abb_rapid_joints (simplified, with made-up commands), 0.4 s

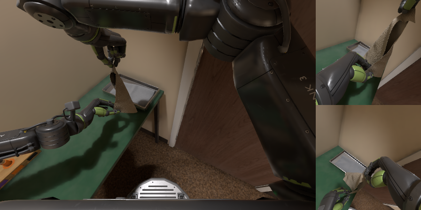R joints 115 -13 -88 74 76 -101 106, 457 156 308, 4 7 -100, 93 -36 1, 0, tips 16 46 121, 24 55 123, 6 58 123, -10 43 56, -22 42 51. L joints 70 80 -101 139 -2 -36 148, 409 174 123, 30 -76 -58, -93 -37 1, 1, tips 16 -38 125, 24 -53 126, 6 -54 126, -10 -40 66, -21 -39 60. Torso joints 391. Base. Head 0 52. Camera 97 3 553, 62 0 -79, 0 -100 0
T_ROB_R: MoveAbsJ [114.5,-13.2,-87.8,73.7,76.3,-100.9,106.1], v10, fine, tool0;
T_ROB_R: g_MoveTo 0.0;
T_ROB_R: Set_thumb [15.8,46.2,120.9];
T_ROB_R: Set_index [23.5,55.0,123.5];
T_ROB_R: Set_middle [6.5,58.2,123.3];
T_ROB_R: Set_ring [-9.8,42.6,55.8];
T_ROB_R: Set_little [-22.0,41.9,50.6];
T_ROB_L: MoveAbsJ [69.8,80.1,-100.9,138.8,-2.2,-36.0,147.8], v10, fine, tool0;
T_ROB_L: g_MoveTo 0.7;
T_ROB_L: Set_thumb [15.5,-37.7,124.9];
T_ROB_L: Set_index [24.0,-52.9,126.2];
T_ROB_L: Set_middle [6.4,-53.8,125.8];
T_ROB_L: Set_ring [-10.0,-40.1,66.2];
T_ROB_L: Set_little [-21.2,-38.8,59.9];
Set_torso [391.0];
Set_base [0.0,0.0,0.0];
Set_head [0.0,51.9];

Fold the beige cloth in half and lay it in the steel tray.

T_ROB_R: Set_thumb [16.0,49.8,119.5];
T_ROB_R: Set_index [23.0,52.7,122.6];
T_ROB_R: Set_middle [6.4,56.2,122.5];
T_ROB_R: Set_ring [-10.0,42.1,56.3];
T_ROB_R: Set_little [-21.3,41.1,51.2];
T_ROB_L: g_MoveTo 0.0;
T_ROB_L: Set_thumb [15.5,-49.8,120.8];
T_ROB_L: Set_index [22.2,-44.6,123.1];
T_ROB_L: Set_middle [5.5,-46.9,122.3];
T_ROB_L: Set_ring [-10.0,-40.1,63.2];
T_ROB_L: Set_little [-21.2,-38.8,56.9];
Set_head [-0.1,51.8];
